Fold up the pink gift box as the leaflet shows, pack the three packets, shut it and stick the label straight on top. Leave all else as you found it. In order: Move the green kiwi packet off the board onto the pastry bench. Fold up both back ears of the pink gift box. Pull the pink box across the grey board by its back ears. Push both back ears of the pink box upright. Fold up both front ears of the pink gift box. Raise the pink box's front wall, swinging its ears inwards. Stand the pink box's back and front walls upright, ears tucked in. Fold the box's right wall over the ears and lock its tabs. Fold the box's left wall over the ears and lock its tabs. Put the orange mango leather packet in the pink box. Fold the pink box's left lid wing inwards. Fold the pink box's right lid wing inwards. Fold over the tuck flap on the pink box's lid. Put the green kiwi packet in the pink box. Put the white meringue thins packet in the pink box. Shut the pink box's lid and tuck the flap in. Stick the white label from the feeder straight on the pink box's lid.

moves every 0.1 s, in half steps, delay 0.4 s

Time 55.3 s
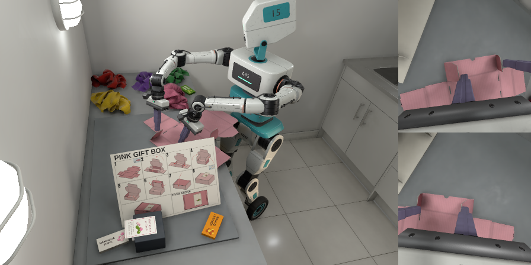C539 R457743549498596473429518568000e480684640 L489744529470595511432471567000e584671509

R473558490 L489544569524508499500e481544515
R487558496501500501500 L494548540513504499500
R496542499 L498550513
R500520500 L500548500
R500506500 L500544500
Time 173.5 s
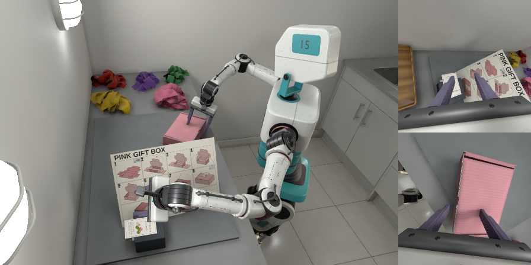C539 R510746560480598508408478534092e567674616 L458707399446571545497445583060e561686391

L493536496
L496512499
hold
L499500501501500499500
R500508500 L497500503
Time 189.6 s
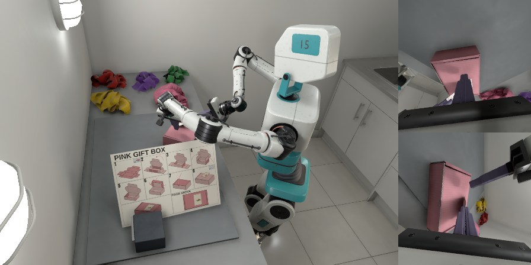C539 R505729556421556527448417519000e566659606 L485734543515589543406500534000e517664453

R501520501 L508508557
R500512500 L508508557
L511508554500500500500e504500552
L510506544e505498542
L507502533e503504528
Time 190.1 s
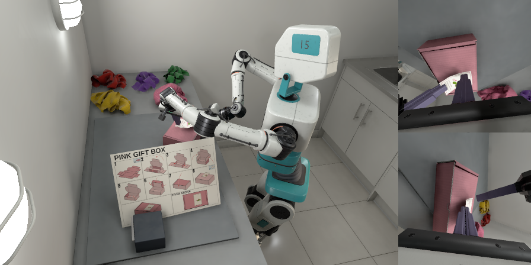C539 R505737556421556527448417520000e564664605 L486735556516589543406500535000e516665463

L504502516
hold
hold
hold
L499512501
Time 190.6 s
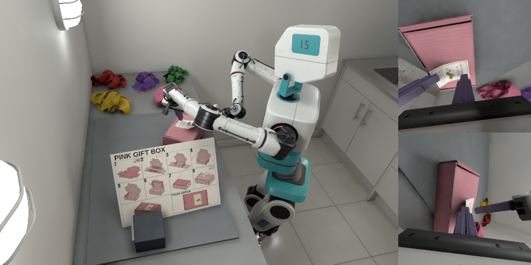C539 R505738556421556527448417520000e564665604 L489737568516589542406500535000e517666475

L500526500
L499530499
R500500500500500500517 L497524497
L500514497
hold
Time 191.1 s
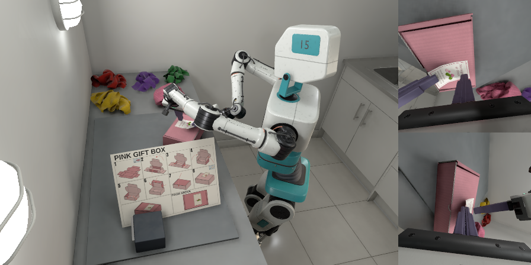C539 R505738556421556527448417520000e564665604 L488739568516589542406500535000e517667476

hold
R500500500
R504498499
R513496496
R531496489
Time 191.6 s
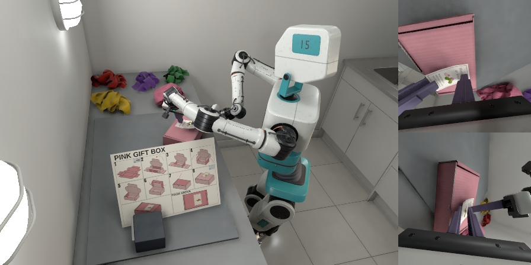C539 R505738556421556527448417519017e564665604 L488741568516589543406500534000e516669475

R544494485
R531486489
R513480496
R503486500
hold
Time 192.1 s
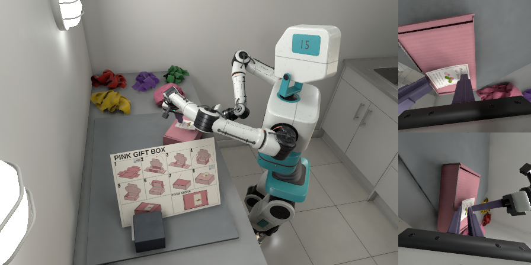C539 R510737554421556526448417520017e563664604 L488741568516589543406500534000e516669475

hold
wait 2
R482504510499492487500
R466506519497484477500e533484560
R460506525495480474500e540486570
R459506524495480477500e536496560
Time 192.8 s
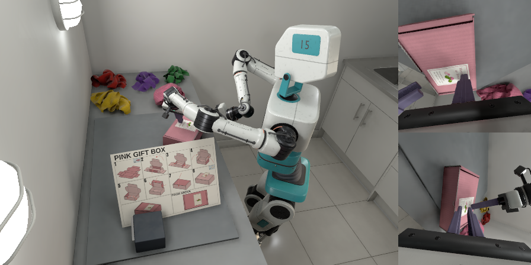C539 R514734553421556527448417520017e564663603 L488741568516589543406500534000e516669475

R449506522494486486500e524504541
R445508521496494493500
R459518515
R479524510
R491524503
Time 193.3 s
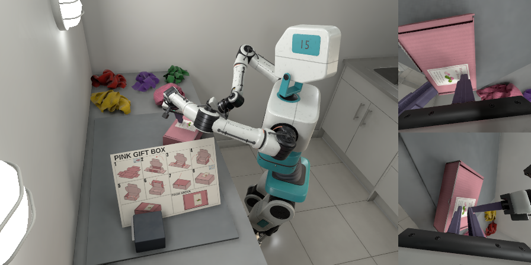C539 R506735558430570515432428514017e571661616 L488741568516589543406500534000e516669475

R500520500
R517514494
R533510488
R545512483 L499510499
R547512482 L501508499
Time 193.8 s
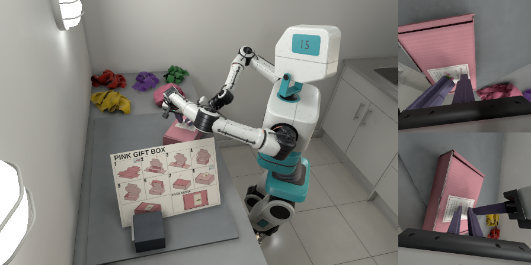C539 R497739561432572512429431513017e571664618 L488741568515589543406500534000e516669475

R533510488 L511508494
L524508490
L533510488
L535510488
L534510489
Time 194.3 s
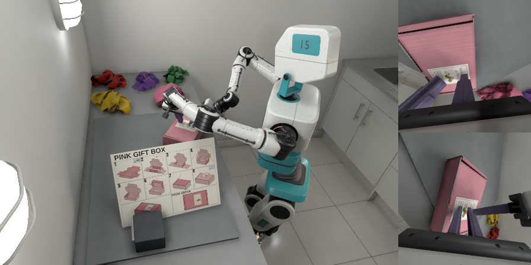C539 R504740559430570512431429513016e571665618 L489741568516589543406500534000e516669475

R503508500500500497500 L534508489e503484486
L526508492
hold
R503508503
L506508500
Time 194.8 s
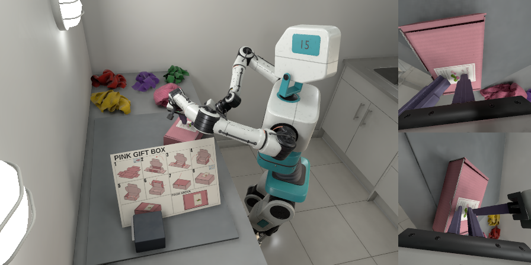C539 R505740558431571512430430513016e571664618 L495742565514589543406499534000e516666469

R503506500 L506504500
R504488501 L506488500
R504466504e514472503 L503466497
R510440521 L496440482
R519430537 L490430456
R526436553 L485434439
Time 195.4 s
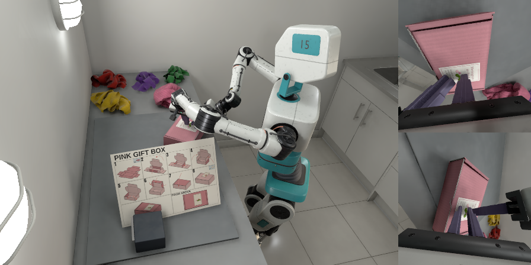C539 R505740558431571512430430513016e571664618 L497742564515589543406499534000e517664468

R531446565500500500540 L482444428500500500540e512476441
R532450572500500500540 L479450422499500499540e513480442
R533452571500500500540 L481452423499502499540e515484446
R528462557501500499540 L485462439500502500540
R518474541501500499540 L489474457500500500540
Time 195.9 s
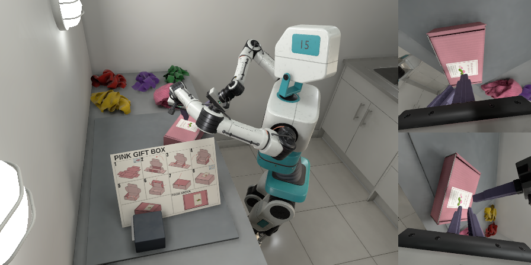C539 R510726566432572512429431513017e581656626 L496727556515589543406500534000e519659460

R508486523500500500537 L493486479499500499540
L496496493497500500540
L500502500499500501527
L500502500500500500500
hold
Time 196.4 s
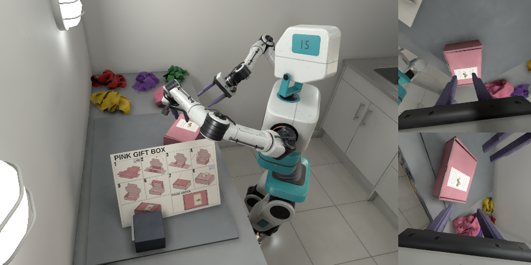C539 R517714582432572511429431512084e601655639 L491716538516589543406500535053e522655447

hold
hold
hold
hold
hold
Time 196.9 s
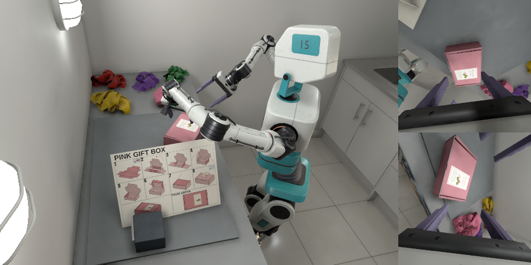C539 R518714583432572511429431513100e602655640 L491715537516589542406500535100e522655447

hold
hold
hold
hold
hold
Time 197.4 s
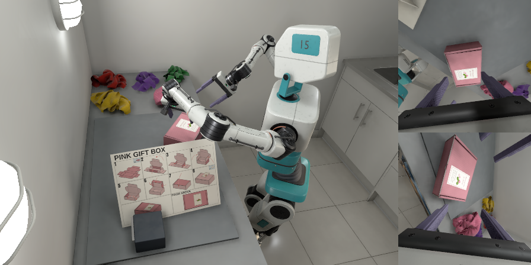C539 R518714583432572511429431513100e602655640 L491715537516589542406500535100e522655447

hold
hold
hold
hold
hold
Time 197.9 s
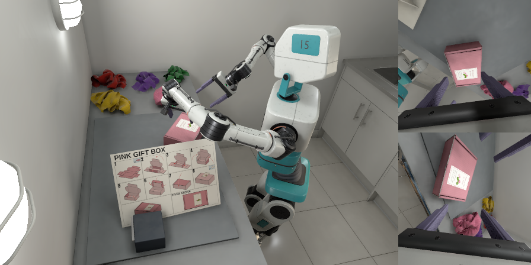C539 R518714583432572511429431513100e602655640 L491715538516589542406500535100e522655447

done
